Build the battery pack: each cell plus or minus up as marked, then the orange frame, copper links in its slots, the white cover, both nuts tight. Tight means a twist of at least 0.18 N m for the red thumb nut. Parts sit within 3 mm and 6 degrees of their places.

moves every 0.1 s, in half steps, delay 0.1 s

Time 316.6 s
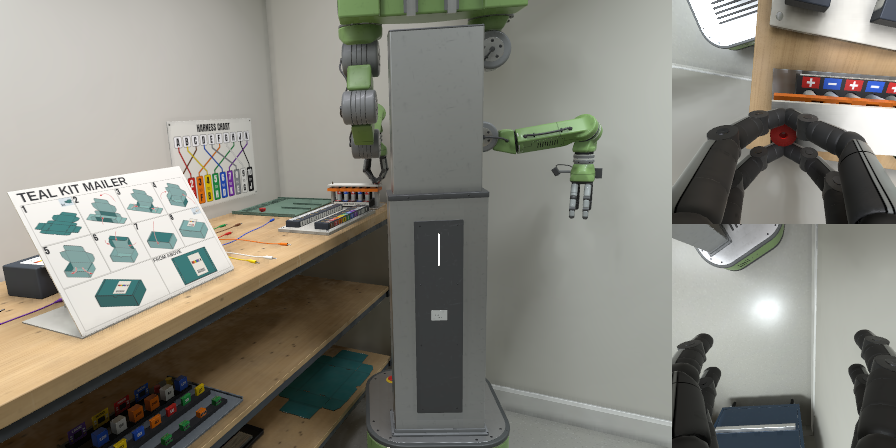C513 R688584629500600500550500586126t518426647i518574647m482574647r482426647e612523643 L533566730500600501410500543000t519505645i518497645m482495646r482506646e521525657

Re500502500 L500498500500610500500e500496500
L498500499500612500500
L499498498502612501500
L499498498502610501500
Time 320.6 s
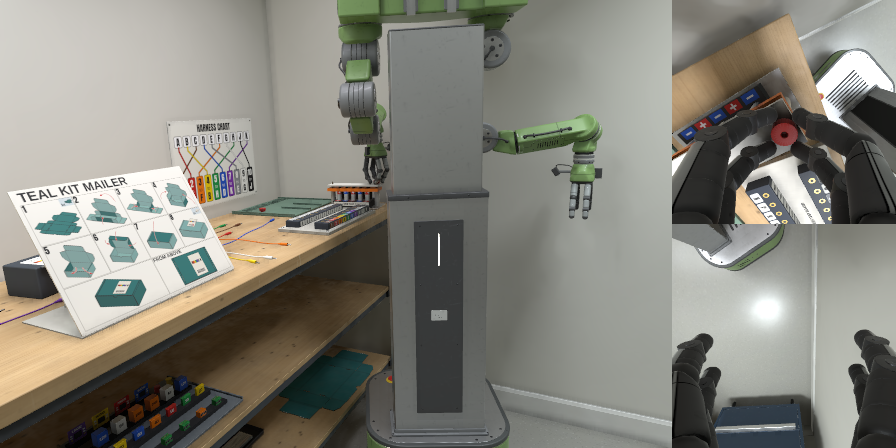C513 R688584629500600500550500586126t518426647i518574647m482574647r482426647e612524643 L533566730500600500568500427013t519515647i518486647m482485647r482515647e520514655

Re500500500 L501500498500390500500t500495500i500506500m500506500r500495500e500500500
L499500498500388500500t500495500i500506500m500506500r500494500
Re500498500 L498500499500398500500t500495500i500506500m500506500r500494500e500496500
L498498499500436500500t500495500r500494500
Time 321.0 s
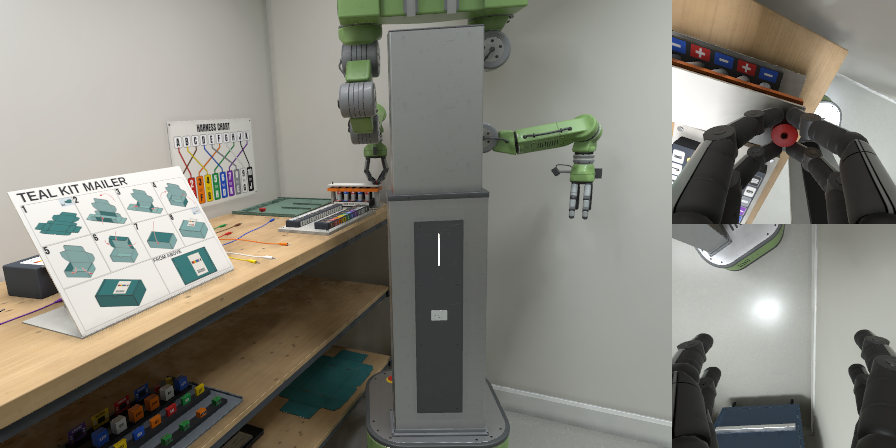C513 R688584629500600500550500586126t518426647i518574647m482574647r482426647e612524643 L533566730500600500600500501000t519509647i518492647m482492647r482509647e520513655

L500498500500476500500t500496498i500506497m500506497r500495498
Lt500492496i500512494m500513494r500489495
Lt500490495i500515492m500516492r500486493
L500498500500510500500t500491496i500513494m500513494r500488494
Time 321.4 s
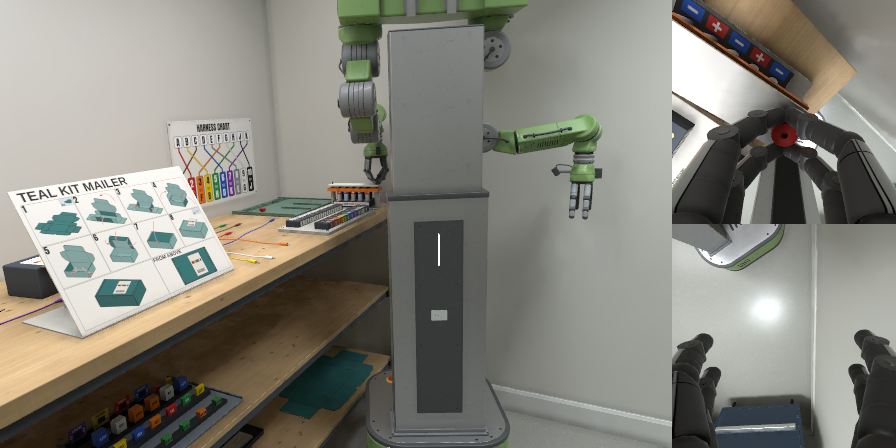C513 R688584629500600500550500586126t518426647i518574647m482574647r482426647e612524643 L533566730500600500598500520000t519506646i518495647m482494647r482506647e520513655

L500498500500548500500r500488495
L500498500500588500500r500491496
L498498499500606500500m500510495r500490495
L500498500500612500500t499492497i500513494m500511495r500488494
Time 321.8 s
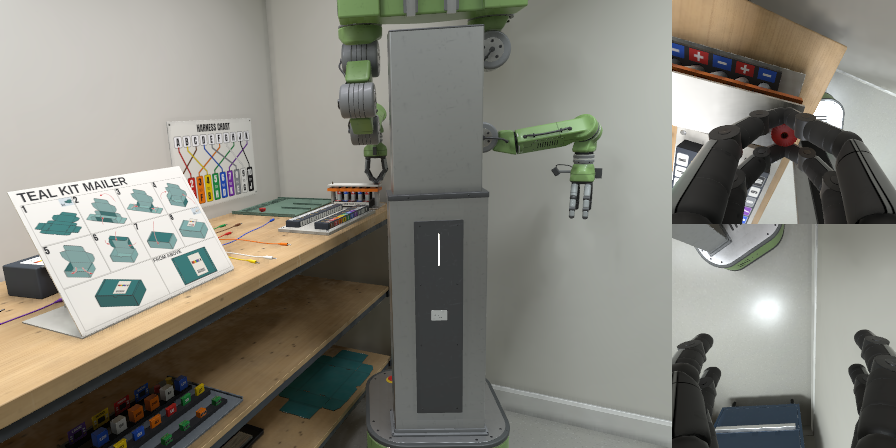C513 R688584629500600500550500586126t518426647i518574647m482574647r482426647e612524643 L533566730500600500597500476000t519504646i518496646m482497646r482505646e520514655

L500498500500612500500t499492496i500514493m500513494r500486493
L501498498500612500500t499491496i500515492m500513493r500485493
L499498498500612500500t500492496r500486493
L499500498500612500500m500513493
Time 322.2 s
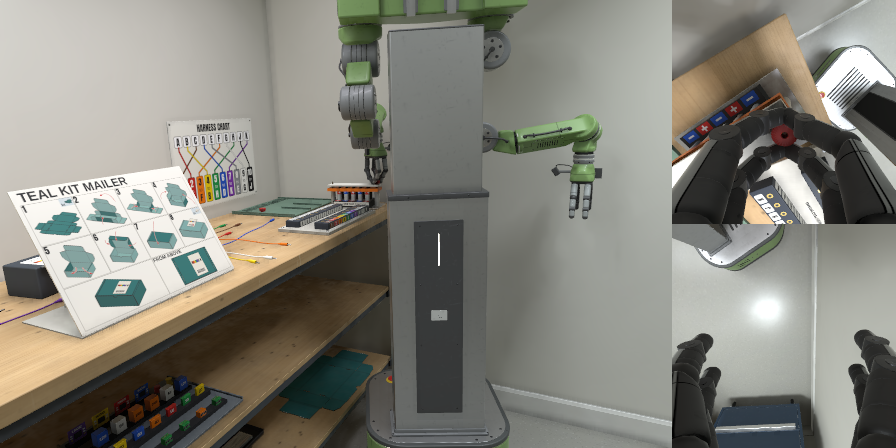C513 R688584629500600500550500586126t518426647i518574647m482574647r482426647e612524643 L533566730500600500538500407000t519503646i518496646m482498646r482505647e521518656

L499500498500610500500i500514493
L499498498500612500500i500515492
L499498498500612500500r500485492
L498498499500610500500t499491496
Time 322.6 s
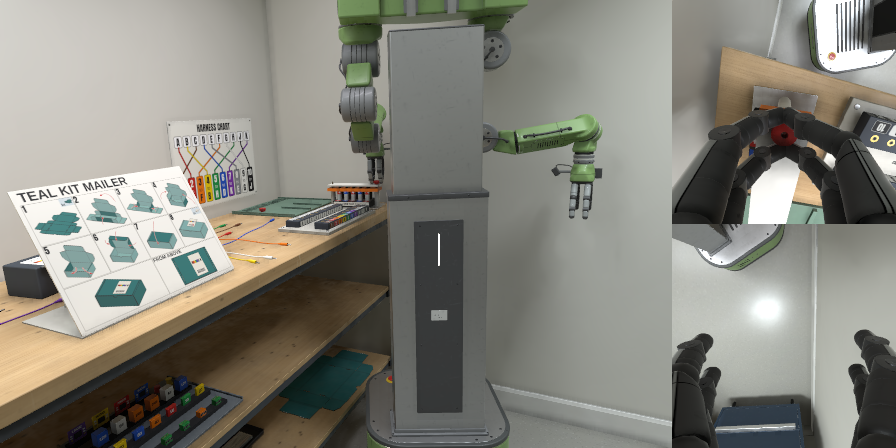C513 R688584629500600500550500586126t518426647i518574647m482574647r482426647e612524643 L534566730500600500457501410000t519503646i518496647m482498646r482505647e521521656

L498498499500612500500
L499498498500610500500
L498498499500612500500t500492496i500515493m500512494r500486493
L498498499500612500500e502504501
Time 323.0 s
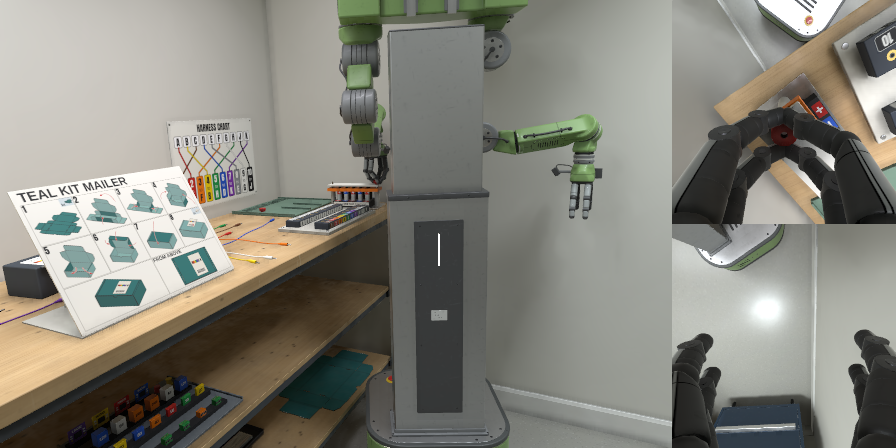C513 R688584629500600500550500586126t518426647i518574647m482574647r482426647e612524643 L534566730501600500404501472000t519503646i518496647m482498646r482505646e521525657

L498498499502610501500t500493496i500514493
L498500499502610501500r500487494e500502500
L498498499501612502500
L498498499499612502500t499492496i500517491m500513493r500485492e499498502
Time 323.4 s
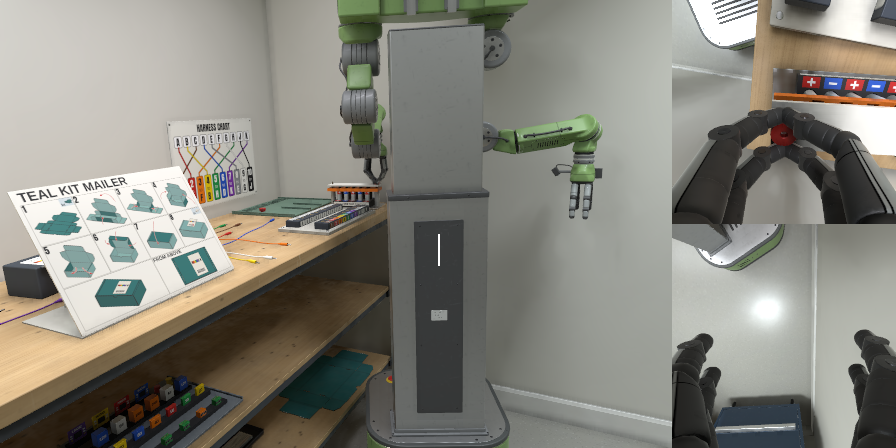C513 R688584628500600500550500586126t518426647i518574647m482574647r482426647e612523643 L534566730501600500410500543000t519503645i518495647m482498646r482505646e521525657

Re500506500 L498498499500612500500e500494500
L499500498500610500500
L499498498502610501500r500485493e500502500
L498498499502612501500
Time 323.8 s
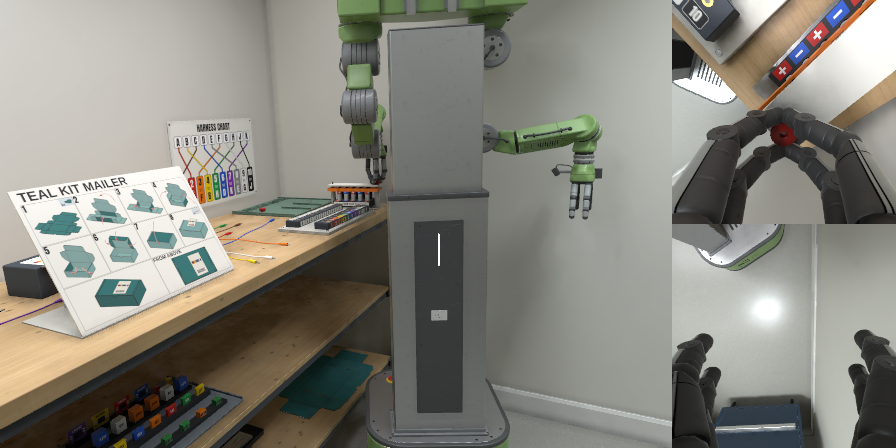C513 R688584629500600500550500586126t518426647i518574647m482574647r482426647e612524643 L534566730500600500482500598000t519504646i518494647m482498646r482505646e521525658

L498500499500610500500r500485493
L499500498500610500500
Re500502500 L498500499500612500500t499496498i500512494m500507496r500491495e500504500
L498500499500604500500t499504499i500501497m500496499r500501498
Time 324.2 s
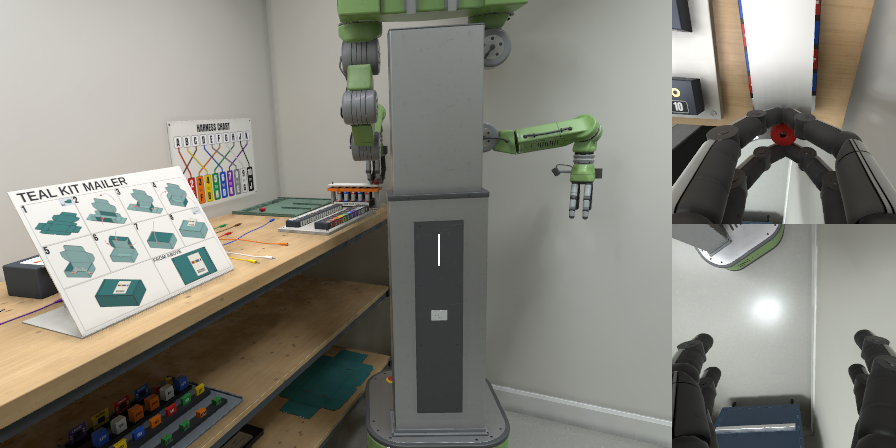C513 R688584629500600500550500586126t518426647i518574647m482574647r482426647e612524643 L534566730500600500560500580000t519504646i518493647m482498645r482505647e521527658

L498498499500566500500t500509501i500493499m500489501r500508500
L498498499t500509501i500492500m500487502r500510501
Lm500487502r500510501
Lm500490501r500505500
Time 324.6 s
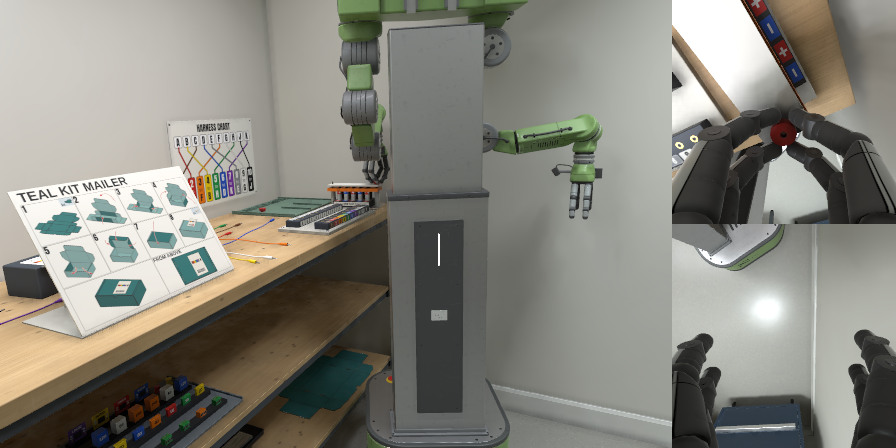C513 R688584629500600500550500586126t518426647i518574647m482574647r482426647e612524643 L533566730500600500581500559010t519513647i518487647m482487646r482513647e521528658

Li500499500m500497500r500501500
Lm500501500
L501500498500494500500
L501500498500456500500m500502500
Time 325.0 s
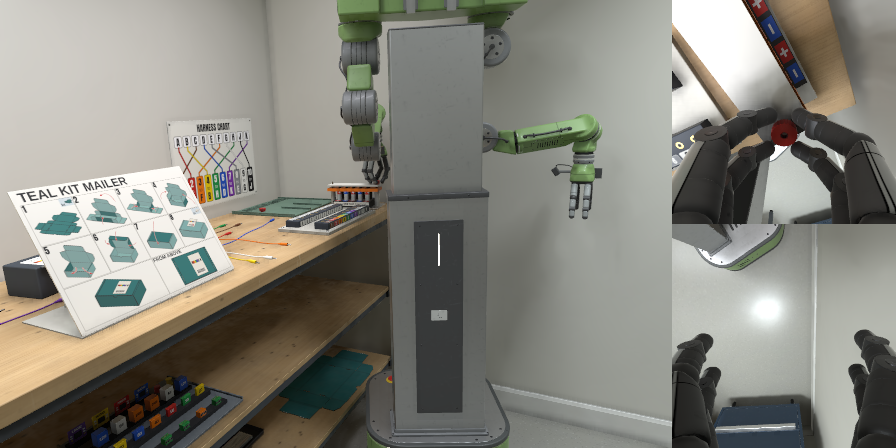C513 R688584629500600500550500586126t518426647i518574647m482574647r482426647e612524643 L533566730500600500580500560012t519514647i518486647m482484646r482515647e521528658

L499500498500414500500
L498500499500394500500
L498500499500392500500
L499498498500392500500
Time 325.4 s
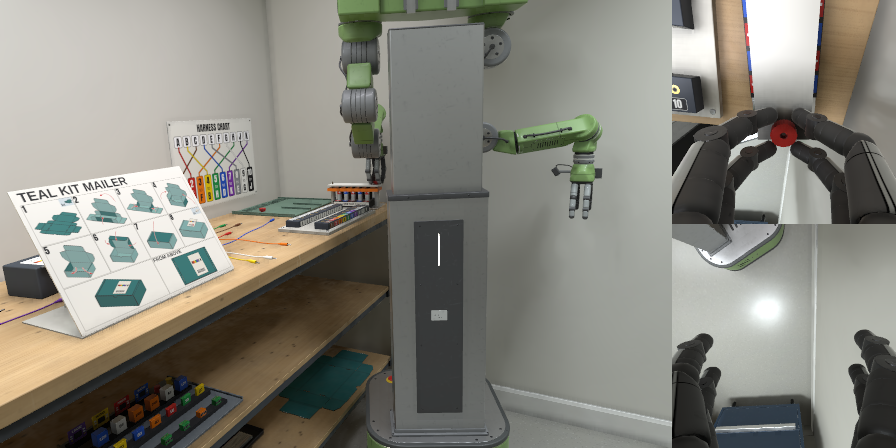C513 R688584629500600500550500586126t518426647i518574647m482574647r482426647e612524643 L533566730500600500530500595012t519514647i518486647m482485646r482515647e521525658

L501498498500392500500
L500500500500392500500
L498500499500392500500
L499498498501392498500e499492496
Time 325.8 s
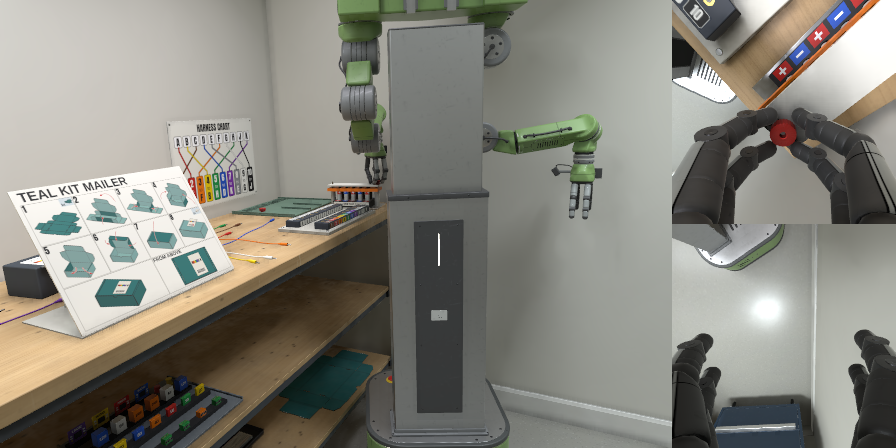C513 R688584629500600500550500586126t518426647i518574647m482574647r482426647e612524643 L533566730500600500443500582012t519514647i518486647m482485646r482515647e521519656

L501498498501392498500
L501500498500392500500
L498500499500392500500
L498500499500392500500
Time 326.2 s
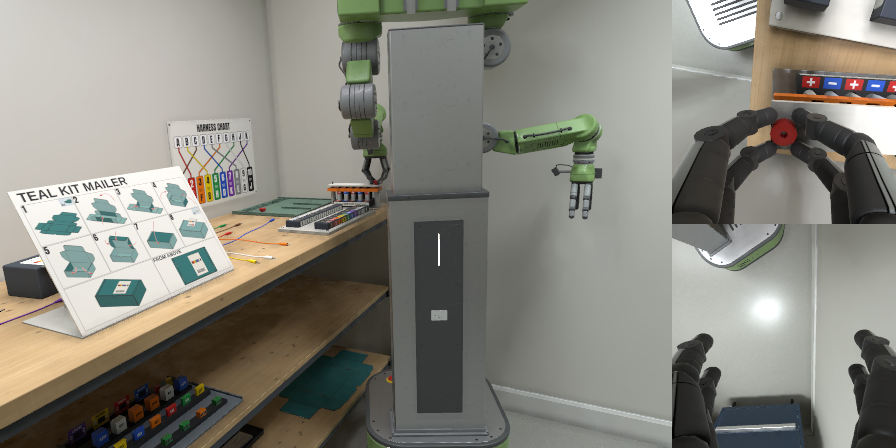C513 R688584629500600500550500586126t518426647i518574647m482574647r482426647e612524643 L533566730500600500403500524012t519514647i518486647m482485646r482515647e521518656

L498498499500392500500
L501498498500392500500e501490498
L501500498500390500500
L499500498501390498500e500500500
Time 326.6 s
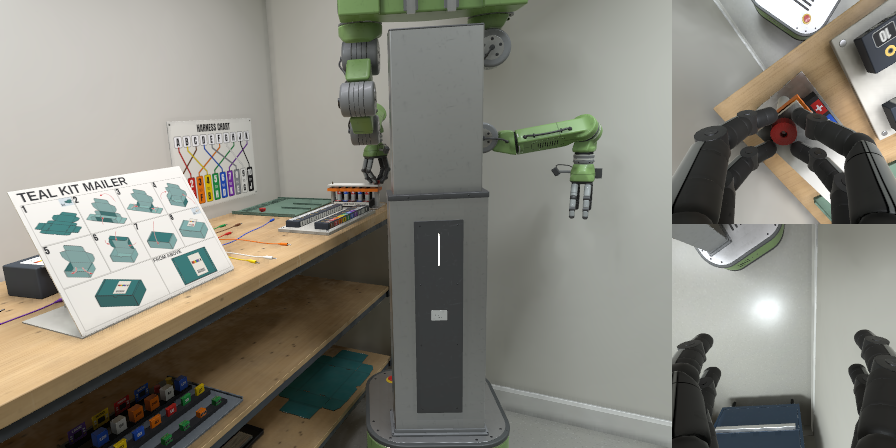C513 R688584629500600500550500586126t518426647i518574647m482574647r482426647e612524643 L534566730500600500416500446012t519514647i518486647m482485646r482515647e520514655

L498500499501392498500e500502500
L498498499500392500500e499502502
L500498500500392500500e499498502
L501500498500392500500e500500500
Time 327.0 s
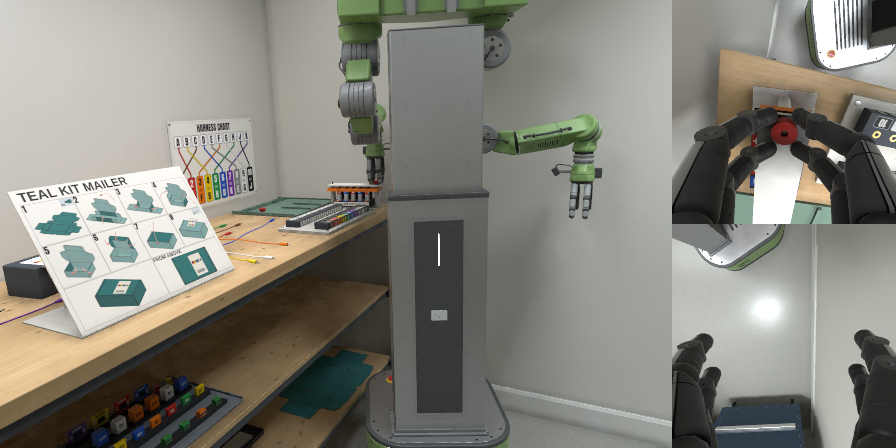C513 R688584629500600500550500586126t518426647i518574647m482574647r482426647e612524643 L533566730500600500492500400012t519514647i518486647m482485646r482515647e520514655

L501498498501392498500e500500500
L498500499501392498500e500500500
L498500499500392500500t500497500i500503500m500502500r500497500e500502500
L499500498500392500500t500495500i500505500m500504500r500495500e500500500
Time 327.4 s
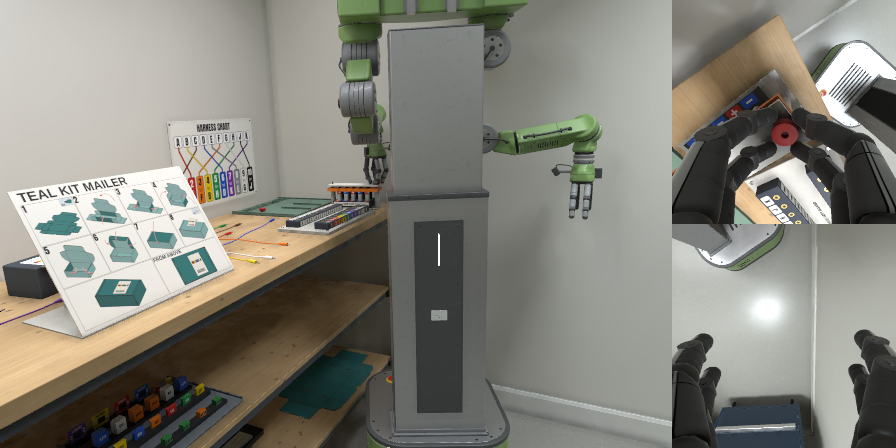C513 R688584629500600500550500586126t518426647i518574647m482574647r482426647e612524643 L533566730500600500559500419012t519514647i518486647m482485646r482515647e520514655

L501498498500392500500t500495500i500505500m500505500r500495500e500502500
L500498500500392500500t500495500i500506500m500505500r500495500
Re500498500 L498500499500398500500t500495500i500506500m500505500r500495500e500502500
L499500498500436500500t500495500m500505500r500495500
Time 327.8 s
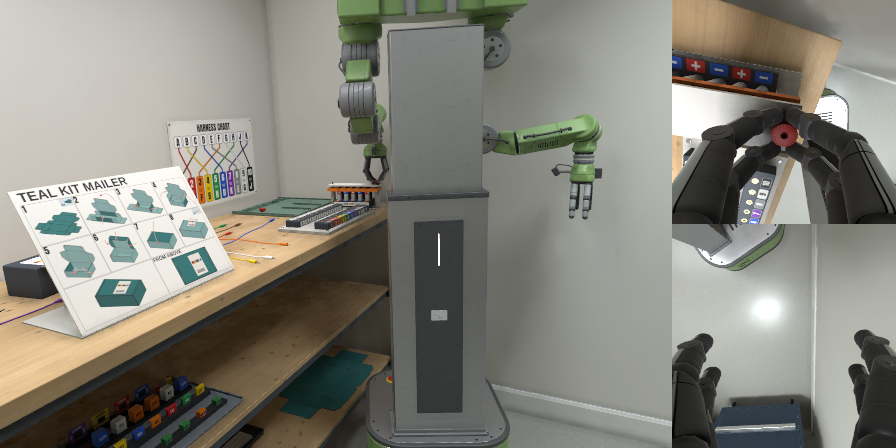C513 R688584629500600500550500586126t518426647i518574647m482574647r482426647e612525643 L533566730500600500599500487000t519508647i518492647m482490647r482509647e520513655

L500500500500478500500m500505500r500501500
L500500500t500495498i500507497m500505498r500495498
Lt500492496i500512494m500510495r500490495
L498500499501508498500t500489494i500516492m500514493r500485493
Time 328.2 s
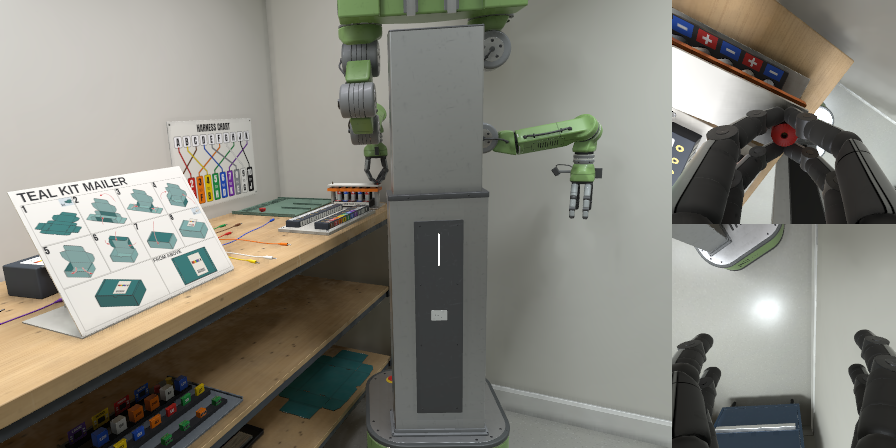C513 R688584629500600500550500586126t518426647i518574647m482574647r482426647e612524643 L533566730500600500600500505000t519506647i518494647m482493647r482506646e520514655

L498500499500546500500t500488495i500517492m500515493r500484493
L500498500500588500500t500488495i500517492m500515493
L500498500500606500500r500484493
L498500499502610501500t499490495i500517492m500513494r500485493
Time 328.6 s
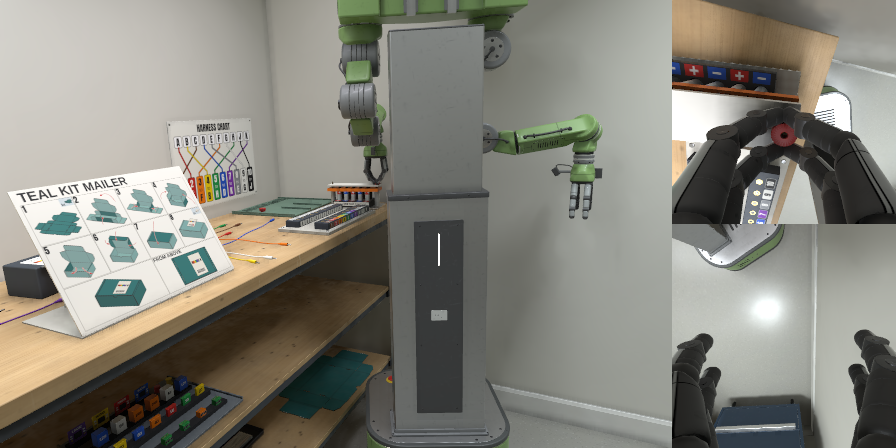C513 R688584629500600500550500586126t518426647i518574647m482574647r482426647e612524643 L533566730500600500588500453000t519504647i518494647m482495646r482506647e520516656

L500498500502612501500t499491495i500515493m500512494r500487494
L501498498500612500500
L498500499500612500500i500516492r500486493
L498498499500610500500t500489495i500518491m500514493r500484492
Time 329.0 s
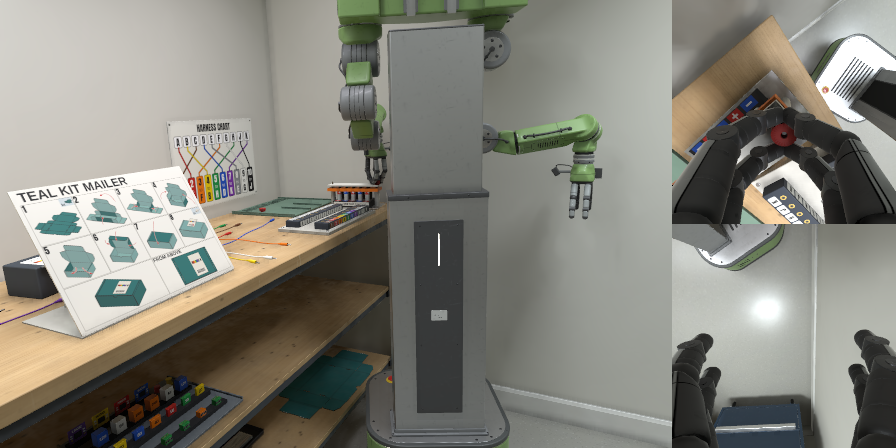C513 R688584629500600500550500586126t518426647i518574647m482574647r482426647e612524643 L534566730500600500534500406000t519505647i518494647m482495646r482506647e521518656

L499498498500612500500
L499500498500612500500
L499500498499610502500t499490495i500517492r500487494
L499498498499610502500m500511495
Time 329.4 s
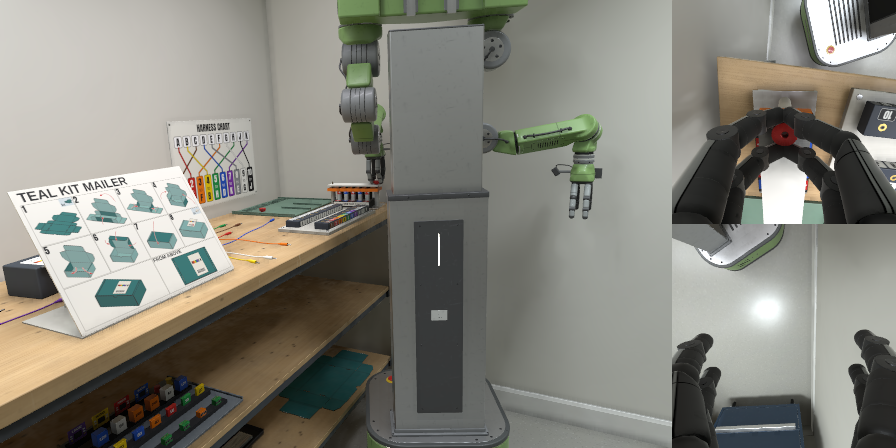C513 R688584629500600500550500586126t518426647i518574647m482574647r482426647e612524643 L534566730500600500444500417000t519504647i518494647m482496645r482504646e521522657

L499498498500610500500
L498498499500612500500i500516492r500488494
L498500499500612500500t500491495m500510495
L498498499500610500500r500489494e500502500
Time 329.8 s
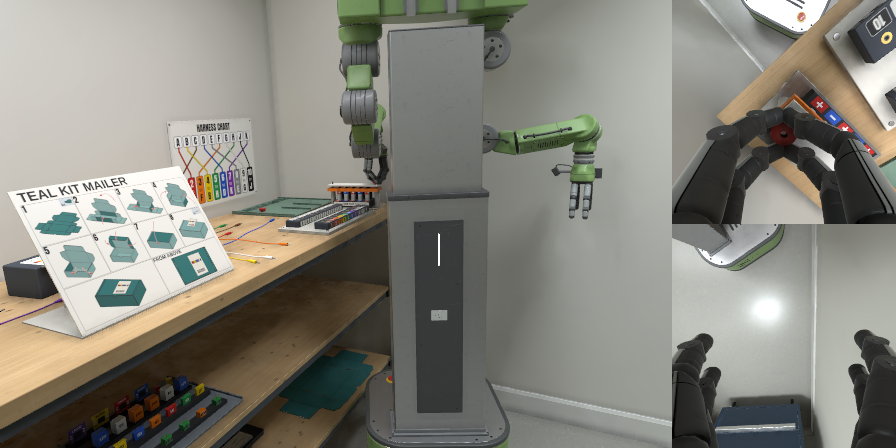C513 R688584629500600500550500586126t518426647i518574647m482574647r482426647e612524643 L534566730500600500401500486000t519502646i518496646m482496646r482504646e521526658

L498498499502610501500r500488494e501494498
L498498499502612501500t499491496i500516492m500512494r500486493
L499498498500612500500e499502502
L498500499500610500500t499493497i500515493m500510495r500488494e499498502
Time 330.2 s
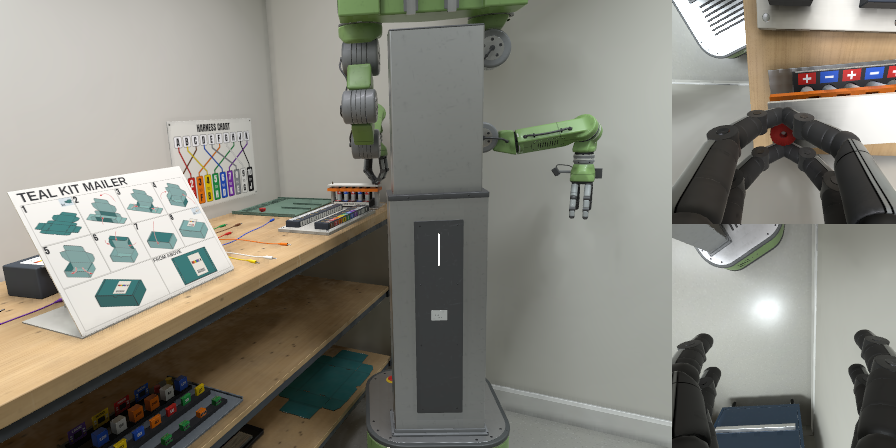C513 R688584629500600500550500586126t518426647i518574647m482574647r482426647e612524643 L533566730500600500417500555000t519503646i518494647m482496645r482505646e521525657

L498500499500612500500t500494497i500513494m500508496r500489495e500496500
L501500498502612501500t500495498i500513495m500507497r500490496e500498500
L499498496502612501500t500495497i500512494m500508496r500488494
Re500502500 L499498498502612501500i500514494e500502500
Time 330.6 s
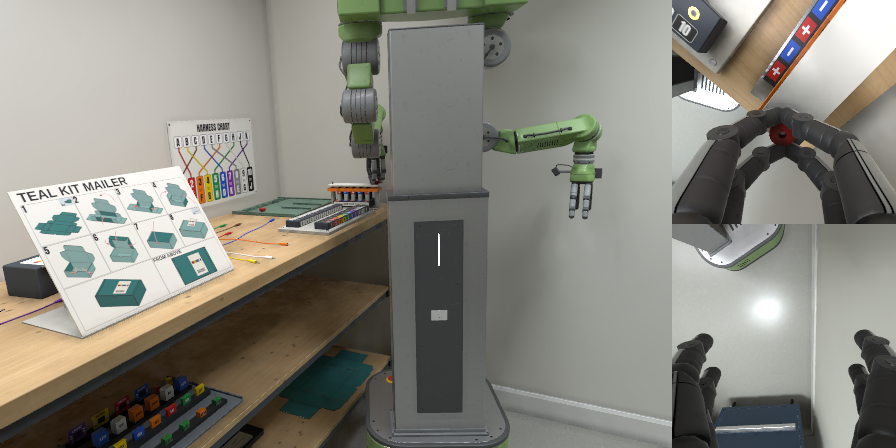C513 R688584629500600500550500586126t518426647i518574647m482574647r482426647e612523643 L534566730500600500496500600000t519502646i518493648m482498645r482506647e521526658

L498500499500610500500t499496498i500512494m500505498r500490495
L499500498500610500500t499494497i500513493m500508496r500487494
L498500499502612501500t499495498i500514494m500506498r500488495
L496500499502606501500t499494497i500515493m500506497r500486494
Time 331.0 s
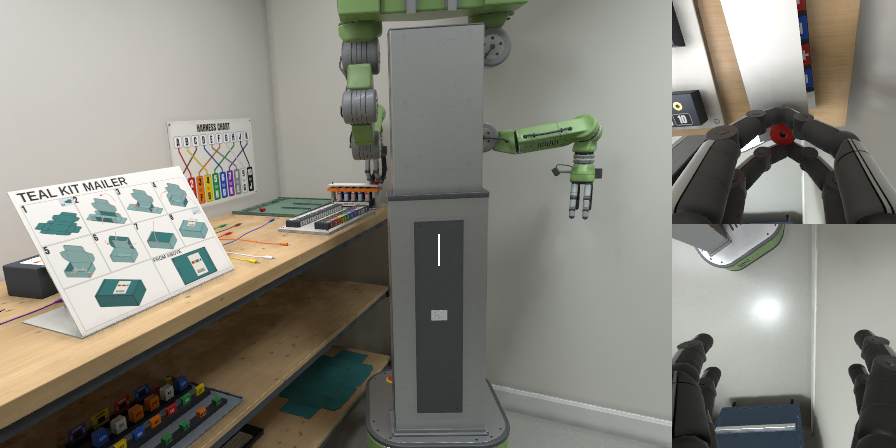C513 R688584629500600500550500586126t518426647i518574647m482574647r482426647e612523643 L534566730500600500563500578000t519502645i518494647m482498644r482507647e521527658

L498498499500566500500
hold
L496500499500504500500t499493497i500517492m500507497r500484492
L496500499t499492496i500519491m500509496r500482491
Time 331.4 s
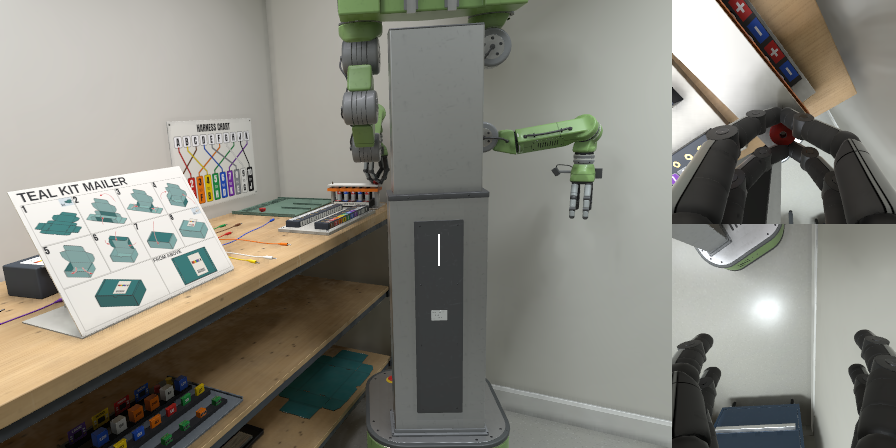C513 R688584629500600500550500586126t518426647i518574647m482574647r482426647e612523643 L534566730500600500588500547000t519502645i518493648m482499644r482508648e521529659

hold
L496500499500492500500i500518491m500508496r500482491
L496500499500454500500t500499499i500510494m500501499r500489494
L496500499500414500500t500512500i500495497m500487501r500504497
